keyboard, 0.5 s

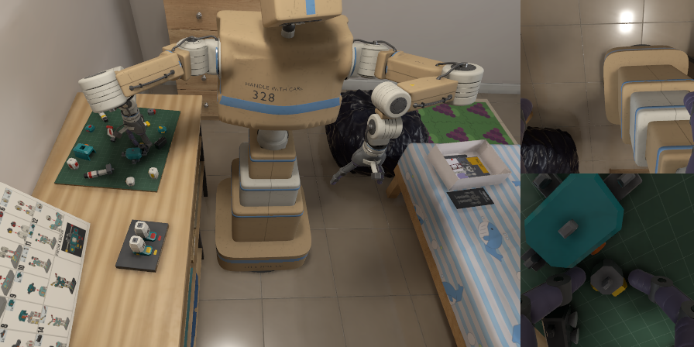R -391 979 868, 0 100 0, -83 0 56, 36, tips 0 -27 146, 0 26 147. L 355 817 620, 0 100 0, -100 0 -6, 126, tips 0 75 146, 0 -74 147. Base. Camera 1784, 5 79 61, 100 -7 0

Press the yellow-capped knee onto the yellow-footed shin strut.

R> x30 thumb 0 22 -6 index 0 -31 -11
